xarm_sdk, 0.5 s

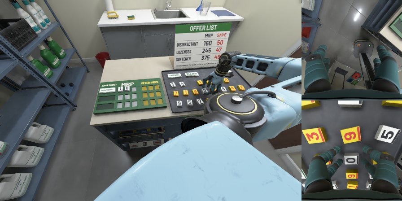R 204 -627 31, 0 0 -100, -83 56 0, 47, tips 19 -32 131, 19 32 131, -19 31 131, -19 -31 131. L 472 272 277, 0 0 -100, 0 -100 0, 112, tips 19 66 131, 19 -66 131, -19 -66 131, -19 66 131. Base. Head -40 54. Camera 108 -48 529, 45 -37 -81, -64 -77 0
right.set_servo_cartesian([204.4, -626.7, 30.7, 180.0, 0.0, -123.8])
right.set_gripper_position(360)
right.move_thumb(18.6, -31.8, 131.2)
right.move_index(18.6, 31.7, 131.0)
right.move_middle(-18.6, 31.4, 130.8)
right.move_ring(-18.6, -31.2, 130.6)
left.set_servo_cartesian([472.0, 271.5, 277.3, -180.0, 0.1, 0.0])
left.set_gripper_position(850)
left.move_thumb(18.6, 66.1, 131.0)
left.move_index(18.6, -66.1, 131.0)
left.move_middle(-18.6, -66.1, 131.0)
left.move_ring(-18.6, 66.1, 131.0)
base.move(0.0, 0.0, 0.0)
head.move(-40.0, 54.3)

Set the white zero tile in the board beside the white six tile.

right.set_servo_cartesian([204.8, -625.9, 24.1, 180.1, 0.0, -123.8])
right.set_gripper_position(358)
right.move_thumb(18.6, -32.5, 131.2)
right.move_index(18.6, 31.8, 131.0)
right.move_middle(-18.6, 31.7, 130.8)
right.move_ring(-18.6, -31.6, 130.7)
left.set_servo_cartesian([472.2, 271.3, 277.3, -180.0, 0.1, 0.0])
base.move(-0.1, -0.1, 0.0)
